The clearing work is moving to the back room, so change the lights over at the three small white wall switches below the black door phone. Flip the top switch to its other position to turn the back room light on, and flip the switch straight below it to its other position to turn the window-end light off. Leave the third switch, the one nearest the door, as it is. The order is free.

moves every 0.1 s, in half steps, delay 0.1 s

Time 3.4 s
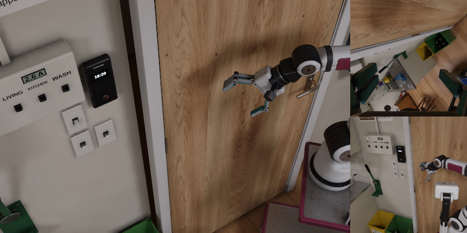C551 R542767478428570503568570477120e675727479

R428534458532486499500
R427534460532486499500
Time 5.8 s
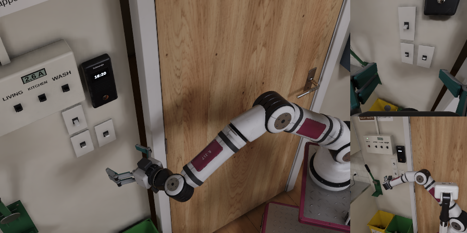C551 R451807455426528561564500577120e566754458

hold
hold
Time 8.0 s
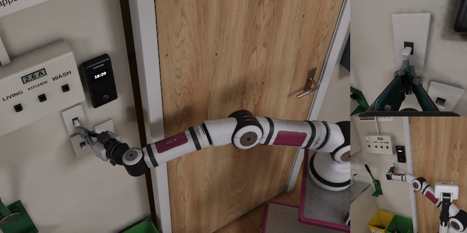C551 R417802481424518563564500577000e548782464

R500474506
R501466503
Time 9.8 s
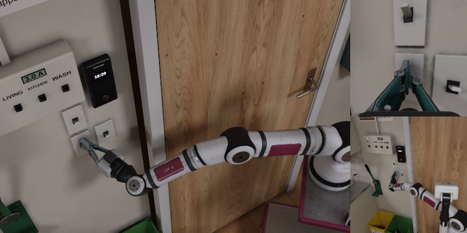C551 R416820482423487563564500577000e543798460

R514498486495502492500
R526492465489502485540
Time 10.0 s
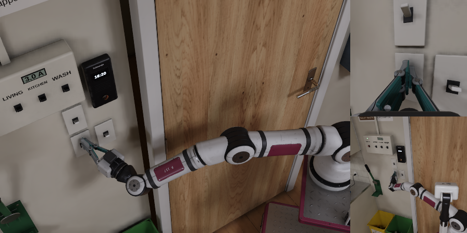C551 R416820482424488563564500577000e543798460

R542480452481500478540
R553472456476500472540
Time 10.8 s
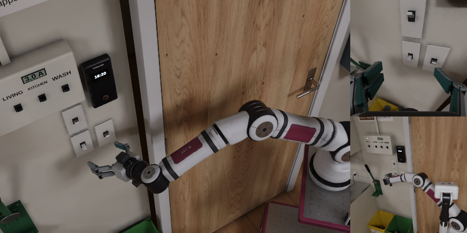C551 R436812462429538559564500577108e556767461

R524486481484500481500
hold
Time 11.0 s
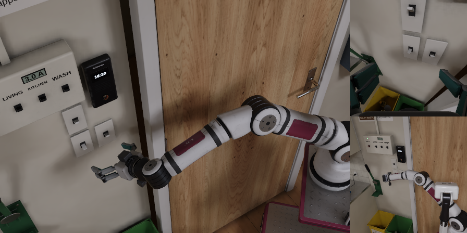C551 R440810459433550555564500577120e558763463

R502498501
hold
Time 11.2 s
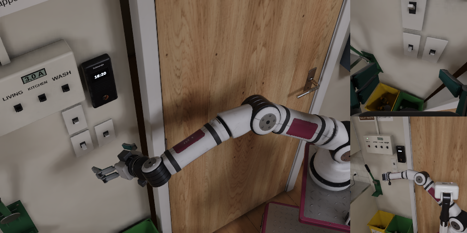C551 R440810458434552555564500577120e558763464

hold
hold
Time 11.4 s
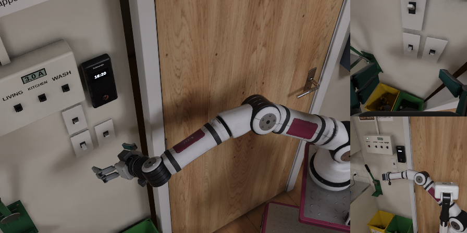C551 R440810458434552555564500577120e558763464

hold
hold
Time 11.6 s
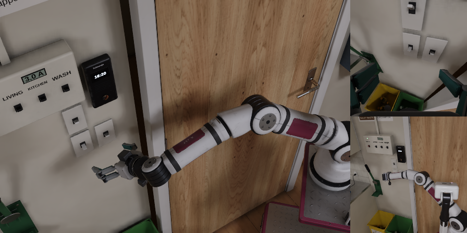C551 R440810458434552555564500577120e558763464

hold
hold
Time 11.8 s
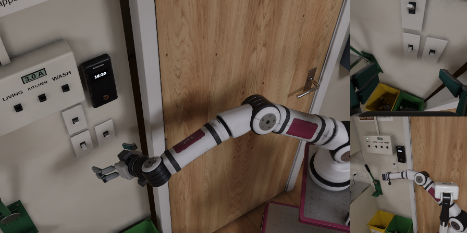C551 R440810458434552555564500577120e558763464

hold
hold
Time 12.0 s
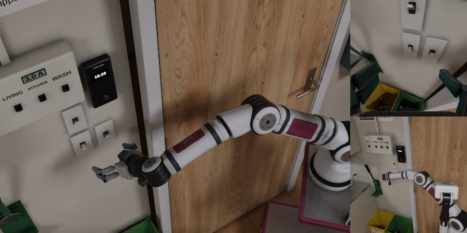C551 R440810458434552555564500577120e558763464

done
